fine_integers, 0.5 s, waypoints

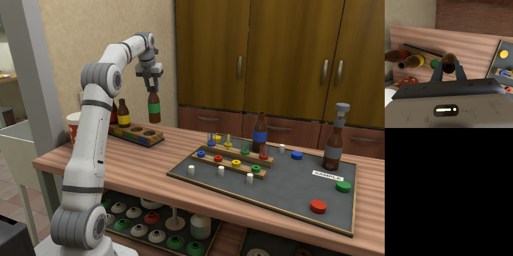R 688 137 1367, 29 6 -96, 19 -98 0, 27. Base. Camera -334 -500 1662, 85 37 -38, 39 -92 -1
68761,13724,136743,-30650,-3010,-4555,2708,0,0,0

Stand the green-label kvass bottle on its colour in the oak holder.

64504,21355,135185,-30378,-4086,-4549,0,-10,1,-1
